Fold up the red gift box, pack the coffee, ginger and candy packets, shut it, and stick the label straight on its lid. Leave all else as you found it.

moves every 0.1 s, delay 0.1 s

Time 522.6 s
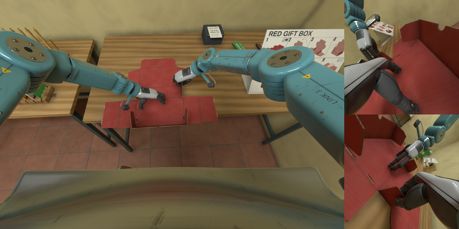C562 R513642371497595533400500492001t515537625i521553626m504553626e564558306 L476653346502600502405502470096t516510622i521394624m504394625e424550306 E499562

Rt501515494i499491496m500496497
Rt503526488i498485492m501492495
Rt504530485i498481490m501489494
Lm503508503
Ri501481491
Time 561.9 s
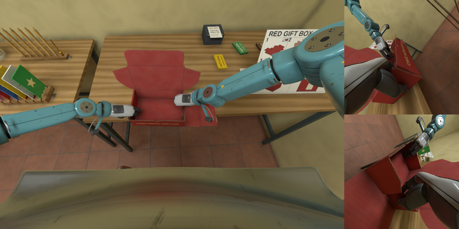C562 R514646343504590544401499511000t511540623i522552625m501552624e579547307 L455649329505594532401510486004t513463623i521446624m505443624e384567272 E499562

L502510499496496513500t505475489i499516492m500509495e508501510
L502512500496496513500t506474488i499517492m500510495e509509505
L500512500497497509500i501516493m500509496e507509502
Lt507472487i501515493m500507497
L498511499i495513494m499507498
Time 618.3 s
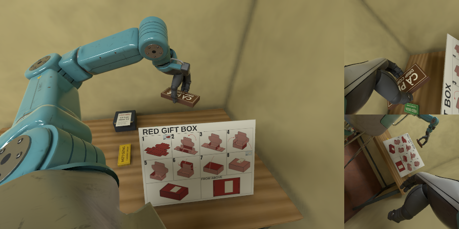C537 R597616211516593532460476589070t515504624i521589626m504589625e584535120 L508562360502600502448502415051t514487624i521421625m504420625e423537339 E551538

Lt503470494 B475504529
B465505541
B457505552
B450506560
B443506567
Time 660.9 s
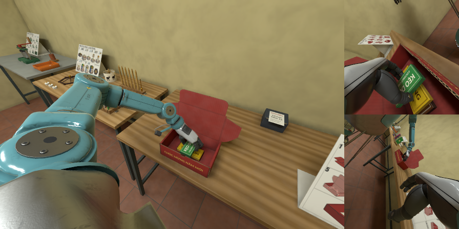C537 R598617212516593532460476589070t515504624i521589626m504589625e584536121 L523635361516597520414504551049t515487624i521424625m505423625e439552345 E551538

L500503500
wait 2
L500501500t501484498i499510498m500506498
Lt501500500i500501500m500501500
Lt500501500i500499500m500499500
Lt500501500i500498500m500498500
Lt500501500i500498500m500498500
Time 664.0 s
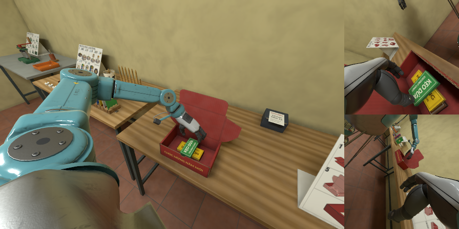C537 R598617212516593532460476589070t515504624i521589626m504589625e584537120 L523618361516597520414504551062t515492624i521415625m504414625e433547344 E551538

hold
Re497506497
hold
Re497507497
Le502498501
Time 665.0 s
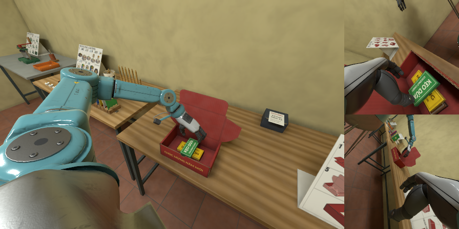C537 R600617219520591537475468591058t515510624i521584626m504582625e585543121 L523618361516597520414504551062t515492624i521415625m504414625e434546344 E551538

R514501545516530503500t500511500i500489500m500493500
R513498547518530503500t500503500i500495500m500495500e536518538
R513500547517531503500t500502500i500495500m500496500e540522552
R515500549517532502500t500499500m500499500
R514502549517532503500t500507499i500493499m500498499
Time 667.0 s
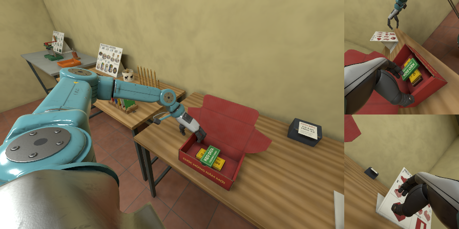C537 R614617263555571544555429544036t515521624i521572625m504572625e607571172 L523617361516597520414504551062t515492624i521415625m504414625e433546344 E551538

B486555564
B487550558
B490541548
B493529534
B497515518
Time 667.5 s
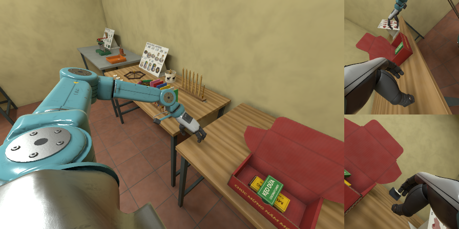C537 R614617263556571544555429544036t515521624i521572625m504572625e608571171 L523617361517597520414504551062t515492624i521415625m504414625e435546343 E552538

hold
hold
hold
hold
hold
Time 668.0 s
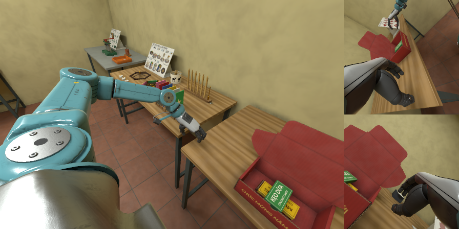C537 R614617263555571544555429544036t515521624i521572625m504572625e607571172 L523617361516597520414504551062t515492624i521415625m504414625e434546344 E551538

hold
hold
E491497
E468489
E435478
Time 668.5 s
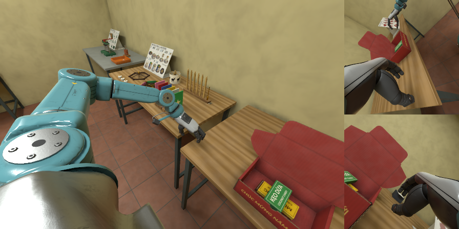C537 R612617267553571546553429546036t515521624i521572625m504572625e609571177 L517618362516597521412504548062t515492624i521415625m504414625e429546341 E549537

E403468
E379460
E368457
E373459
E392465
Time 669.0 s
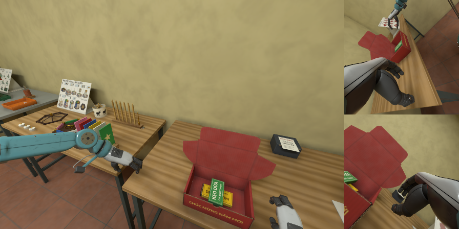C525 R569622323517571569517429569036t515521624i521572625m504572625e619576247 L436622345501597526401504488062t515492624i521415625m504414625e376551276 E514525

E424475
hold
hold
hold
hold
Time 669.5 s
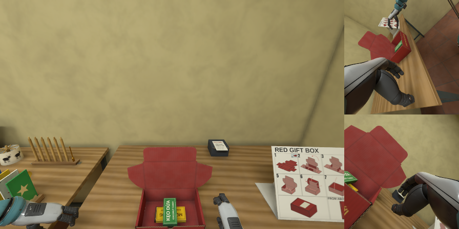C520 R541624337498571571498429571036t515521624i521572625m504572625e609578277 L407624323494597525407504462062t515492624i521415625m504414625e368553241 E499520

hold
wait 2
R489487506 L510492512496489493500t500495500i500505500m500505500
R477473512 L519484525492479485500
R471466516 L523480531491474482500t500495500i500505500m500505500
R471467516e481489521 L523480531491473482500t500496500i500505500m500505500
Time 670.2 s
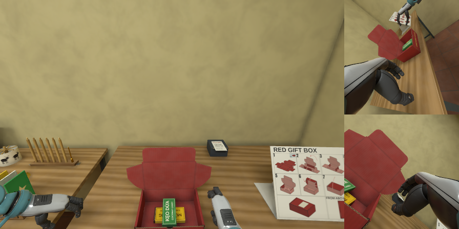C520 R532614342498571571498429571036t515521624i521572625m504572625e604577282 L415618333507599515424515437053t515487624i521420625m504419625e369553247 E499520

R472466515e479487521 L524480530491473482500t500498500i500502500m500501500
R472467514500499500500e479486519 L524480529491473481500t500489499i499507499m500504499
R472467515e478487518 L523481529491473481500t499500500i500501500m500501500
R472467515e477487517 L523481529491473482500t500492499i500507499m500504499
R472467515e476486516 L523481529490474482500t500503500i500498500m500500501
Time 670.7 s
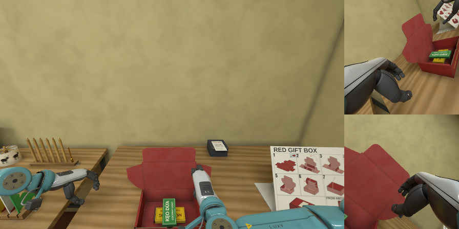C520 R517596350498571570498429571036t515521624i521572625m504572625e593570292 L429608348534594508469520407041t515481624i521426625m504424625e374550258 E499520

R472466515e475485515 L524481528491474481500i500498500
R472466514e475485514 L524482528491473481500
R472467514e474484513 L523481528491473481500
R472467515e474483511 L523481528490473481500
R474469514e475484509 L522483526491474483500
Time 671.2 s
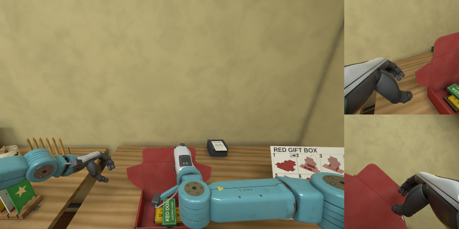C520 R504581356498571570497430571036t515521624i521572625m504572625e579561299 L440599361556582514515507401046t515483624i521423625m504423626e381545269 E499520

R483480508 L515489517494483489500
R494492503500499500500 L505495506498493495500
L500499501
hold
hold
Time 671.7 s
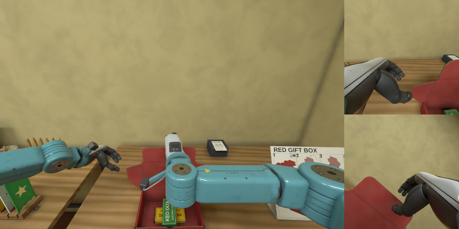C520 R499575359497571570497430571036t515521624i521572625m504572625e575559300 L444596366562576519530500404046t515483624i521423625m504423626e384545273 E499520

R500501500
L500500499
R500501500 L501501499
hold
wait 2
E500509
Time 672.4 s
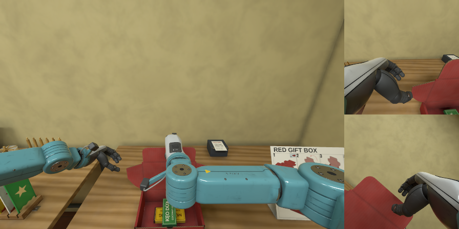C520 R499576359497571570497430571036t515521624i521572625m504572625e575559300 L444596366562576519530500404046t515483624i521423625m504423626e384545273 E499520

E502531
E504559
E505577
E505574
E503550
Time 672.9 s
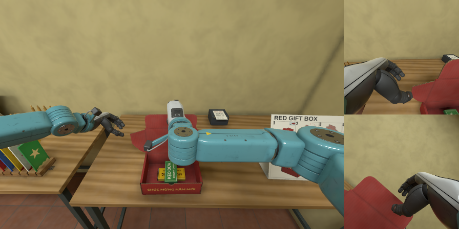C536 R502569361499571570499430571036t515521624i521572625m504572625e577552300 L448589369562576518527500404046t515483624i521423625m504423626e385539277 E500537

hold
hold
hold
hold
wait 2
R503504509501501500500
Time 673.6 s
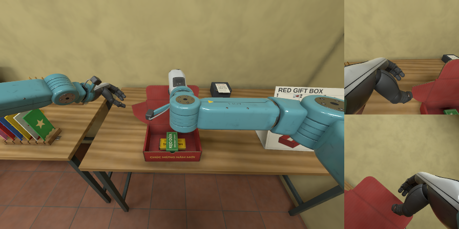C541 R503567361499571570499430571036t515521624i521572625m504572625e577550301 L448587370562576517527500404046t515483624i521423625m504423626e385537279 E500542

R505509519502502500500
R504513523 L500500500
R501516520502500500500
R500519512503500500500e497508499
R500521505503500500500
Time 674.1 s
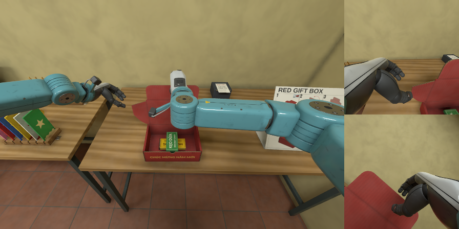C541 R505573370500569572500428569036t515521624i521572625m504572625e576554300 L448587370562576517527500404046t515483624i521423625m504423626e385537279 E500542

R500513501
R499505500501500500500
hold
R500500500
hold
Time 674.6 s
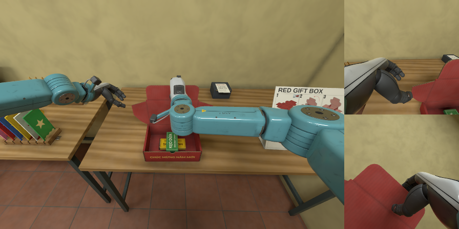C541 R504577371501567574500426567036t515521624i521572625m504572625e575556300 L448587370562576517527500404046t515483624i521423625m504423626e385537279 E500542

hold
hold
R500499500
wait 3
R500499498501500500500t500504500i500496500m500496500
R500499497503500500500
R500499495504500500500t500504500i500496500m500496500
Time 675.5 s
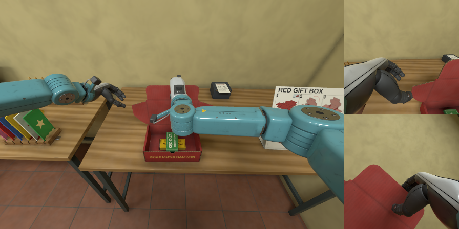C541 R504577370501565576500424565030t515525624i521569625m504569625e575556300 L448587370562576517527500404046t515483624i521423625m504423626e385537279 E500542

R500499494504500500500t500503500i500496500m500496500
R500499493505500500500t500503500i500496500m500496500
R500500493506500500500t500503500i500496500m500496500
R500501492506500500500t500503500i501500500m500496500
R500502492506500500500t500503500i500501500m500496500
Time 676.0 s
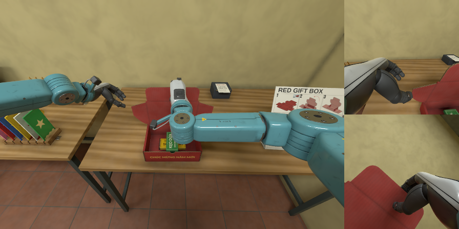C541 R504576367500558581500419558022t515528624i521566625m504564625e576559299 L448587370562576517527500404046t515483624i521423625m504423626e385537279 E500542

R500503492506500500500t500503500m500496500
R500503492506500500500t500503500m500496500
R500503492507500500500t500503500m500496500e499503499
R500505493508500500500t500503500m500495500
R500509493510500500500t499503500m500501500
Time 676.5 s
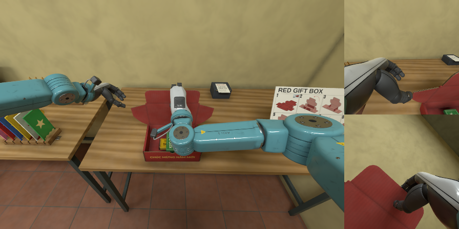C541 R504577364500548588500412548016t516532624i521567625m504559625e576561299 L448587370562576517527500404046t515483624i521423625m504423626e385537279 E500542

R500515494513500500500t499503500m500501500
R500523496516500500500t500503499i500496499m500497499
R500532498518500500500t502514495i500486496m501490496e484525493
R501536499519500499500t503523490i499476493m501487495
R500535499518500499500t503524489i499475492m501489495
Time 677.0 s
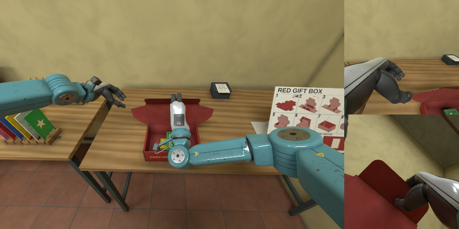C541 R504587361500517599501401517000t516547620i520559623m504558625e570572296 L448587370562576517527500404046t515483624i521423625m504423626e385537279 E500542

R500525499511500499500t502516493i499485495m500487494
Rt502514493i500486495m500487494
hold
hold
hold
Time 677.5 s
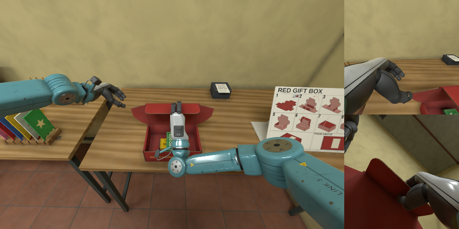C541 R504590361500509600500400509000t516548620i521560624m504560626e566576294 L448587370562576517527500404046t515483624i521423625m504423626e385537279 E500542

hold
R500508501495500500500t501507496i500493497m501493497e504506497
R500506500493500500500t499500500i500499500m500499500e508506496
R500505499492500499500t500499500i500501500m500501500e509505496
R500503499492500499500t500498501i500501500e508503497
R500502498493500500500t500497500m500500499
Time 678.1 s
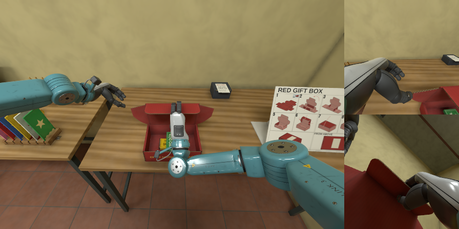C541 R504590360500516599500401516002t516548619i521565625m504565627e569578293 L448587370562576517527500404046t515483624i521423625m504423626e385537279 E500542

R501500498493500500500t500496500i500499499
R501498497492500500500t500485503i500507500m500505498
R502494494491501500500t500477504i500515500m500510497
R504488489490501500500t500476504i500519500m501513497
R505481485489500500500t499483502i500517500m501511498
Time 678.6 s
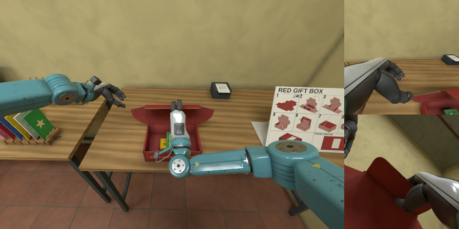C541 R505588356501531595501405531036t516527623i521580625m504576625e574576293 L448587370562576517527500404046t515483624i521423625m504423626e385537279 E500542

R505479484488500500500t500490501i500505500m501507499
R505480484488500500500i500496501e513487503
R509482486488500501500i500492500m500500501e515487502
R516485490486499504500t500499500i500493500m500498501e522488499
R532492498482498510500i500495500m500495501e539489491
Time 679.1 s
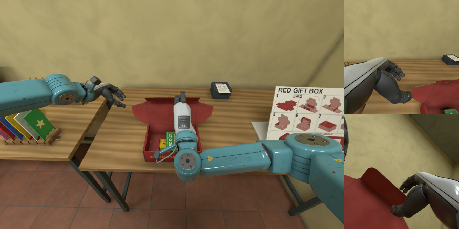C541 R510579348498552586502415552050t515517624i521580625m504582624e583570293 L448587370562576517527500404046t515483624i521423625m504423626e385537279 E500542

R548499506479497516500e556487480
R557503510478497519500e564483471
R557504510477497520500e562478465
R556504510477497520500e557475461
R554505512476496520500
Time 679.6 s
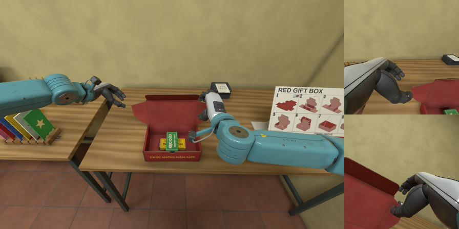C541 R533581351476575562520441579046t515517624i521577625m505578625e613560279 L448587370562576517527500404046t515483624i521423625m504423626e385537279 E500542

R544509525475496520500
R531511538475497520500
R522513543477497520500
R520512542479497519500
R514508530485498513500
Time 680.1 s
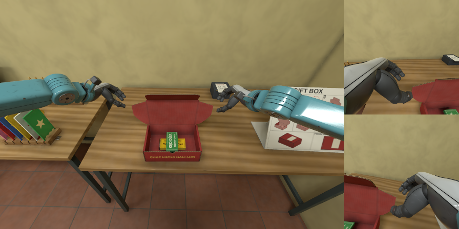C541 R552587367442579522527493596046t515517624i521577625m505578625e618552275 L448587370562576517527500404046t515483624i521423625m504423626e385537279 E500542

R505503514
hold
R499501499500500500500
hold
hold
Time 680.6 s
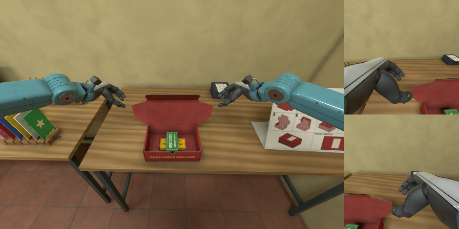C541 R553587371438576517526500596046t515517624i521577625m505578625e617551277 L448587370562576517527500404046t515483624i521423625m504423626e385537279 E500542

hold
hold
hold
R499501500
hold
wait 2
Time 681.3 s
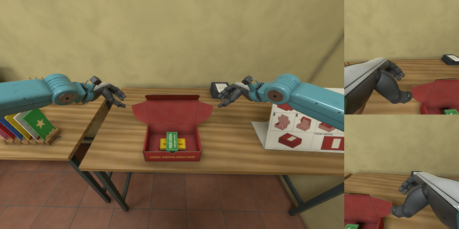C541 R553587371438577517526500596046t515517624i521577625m505578625e617551278 L448587370562576517527500404046t515483624i521423625m504423626e385537279 E500542

R490512502t500503500i500496500m500497500 L512512503t500496500i500503500m500505499
R481523504t500504500i500495500m500496500 L524524507500501500500t500495500i500504500m500506499
R479527505i500495500 L526527508i500504500
R483522505t500504500i500495500m500496500 L518521506t500496500i500504500m500505500
R488514502t500504500i500495500m500496500 L511513502t500497500i500504500m500504500
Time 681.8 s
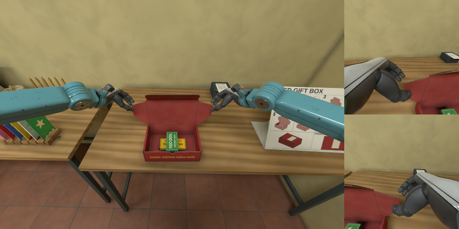C541 R545597372438577517526500597038t516520624i521572625m505574625e612556281 L457597372562577516526500403036t515479624i521427625m504429625e391542284 E500542

R493508501i500495500m500496500 L506508501t500497500i500504500m500504500
Rt500504500i500495500m500496501 L503504501t500497500i500504500m500505500
Rt500504500i500495500m500496501 Lt500497500i500504500
Rt499504500i500495500m499496500 Lt500497500i500504500m500504500
Rt499504500i500495500m499495500 Lt500497500i500504500m500505500
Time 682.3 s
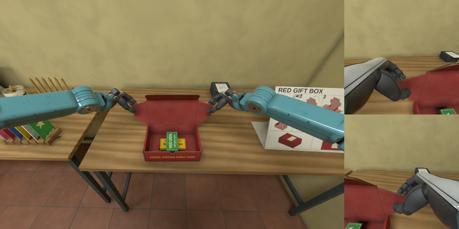C541 R543599373438577517526500596025t516526624i521564625m504568626e610558282 L459599373562576517526500403025t515475624i521433625m504435625e392544286 E500542

Rt500504500i500495500m500494500 L500500499500499500500t500497500i500504500
R500500499500501500500t500504500i500495500 Lt500496500i500504500m500505500
Rt500504500i500495500m500494500 Lt500496500i500504500m500505500
Rt500504500i500495500m500494500 Lt500496500i500504500m500505500
Rt500505500i500495500m500494500 Lt500496500i500504500m500505500
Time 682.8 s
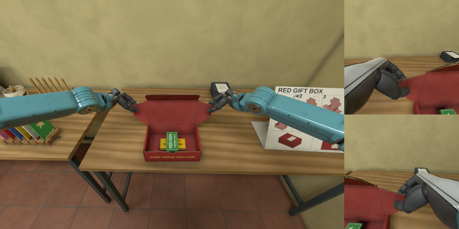C541 R543599372438577517527500596010t515532624i521556626m504558626e610558282 L459599373562576517527500404012t516469624i521440625m504443625e392544286 E500542

Rt500505500i500494500m500494500 Lt500496500i500504500m500505500
Rt500505500i500495500m500494500 Lt499496500i500504500m500505500
R500500500500501500500t500505500m500494500 L500500499500499500500t499496500i500505500m500504500
Rt500501499m500498499 Lt500498500i500505500m500501500
R499501498500502500500t501510496i499493497m500496497 L500500498500498500500t500501500i500505500
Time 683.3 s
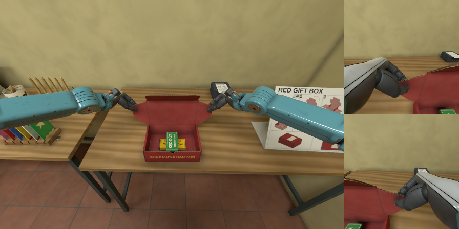C541 R543599372438577518528500596002t515536625i521551626m504554627e610558282 L459599373562576518528500404004t515466624i521446625m504447626e392545285 E500542

R498501493500508500500t502520492i499487494m501493495 L502501494499492500500t500495499i500502499m500503499e498503498
R497501487500516500500t503526489i499484492m501491495 L503501488499484501500t501485495i499507496m501507497e498509497
R495500484500521500500 L505500484500479500500t502476491i499512494m501510496e499511498
R492500483500523500500 L507500483501477500500t503476490i499512494m501512494
R489501483500523501500 L510500483501477499500
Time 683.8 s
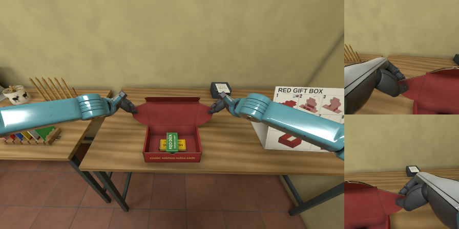C541 R542599366447577537557500582000t513539623i518550625m505554625e610563281 L460599366553577536557500417000t514462623i521451624m504446627e392548285 E500542

R487501484500521501500t506523490m500490495e483511509 L513500484501478499500m500514493
R488500489500514501500e486506508 L512500489500486499500t505479491i499512494
R492500495t506522491i501482492
Lt504478491m504510495
R497501499500499500500
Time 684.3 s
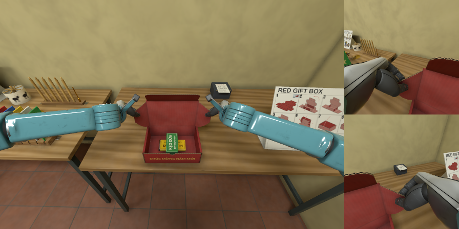C541 R540599363454576546570500571000t515539624i522550626m504552625e605566283 L463599363546576545570500428000t514462623i519450624m503449626e396551288 E500542

hold
Ri497483491m500493496
R494501495500502500500t502519492i498486493m500495497 L505501495500497500500t503482493i501510496m500508495
R489502487500508501500t502516494i498488495m500496498 L510502487501491499500t502485495i501508497m499507496
R484503482502512502500t501514495i496490496 L515503482502487498500t502487495i500506497
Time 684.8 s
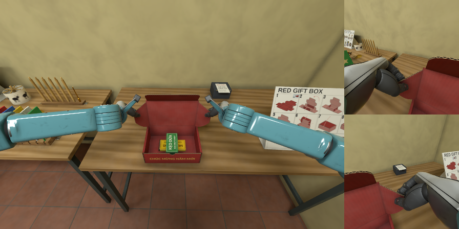C541 R538600360457575550576500565000t517538624i525550626m504552625e604568283 L464599360543575550576500435000t516462624i521449624m504450625e397553288 E500542

R481503481504514502500t500512496i494491496m500497499 L519503482504486498500t501489496i499506497m500506497
R479504484506513503500t500511496m500497499 L521505484506487497500t500490497m500504498
R476506487508512505500t501510497i498490496m500498499e473517507 L523505487508488496500t500491497i500506498e527524508
R480505491508509504500i498490496m500499500e478513506 L520504490507492496500m500502499e522523505
R488503496t500510497m500501500 L513503495504497497500t498491497
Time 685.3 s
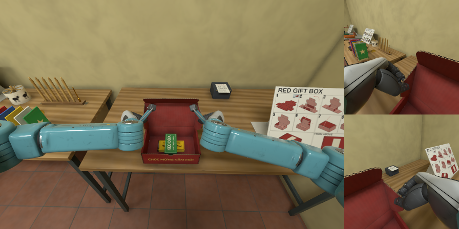C541 R530600354465566566587498549000t517537624i521553626m504550624e593575286 L472600354535567565587502451000t518462624i521445625m504450625e409562293 E500542

R494502499t500509497m500499499 L507502498t497492497
Ri499489496
Rt499509497 Lt496493498
hold
R497502499 L504502499500502500500
R492505494502500501500 L504505495502501500500
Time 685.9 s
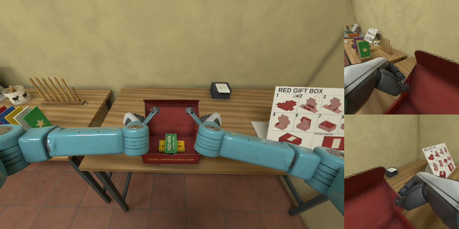C541 R530600353466565567588498547000t517537624i520554626m504550624e592576287 L472601354534565567588502453001t518463624i521444626m504450625e410563293 E500542

R488508488504501501500 L503508490504501499500t495493497m500502499e499514494
R488512484505501501500e491517493 L504512486505502499500e498522490
R491517483505499500500t498508497e495523486 L504516484505502499500e499526487
R494520483505498500500e498526481 L505520483505502499500e500527486
R495523484505498500500e499525479 L504522484506502500500e500528484
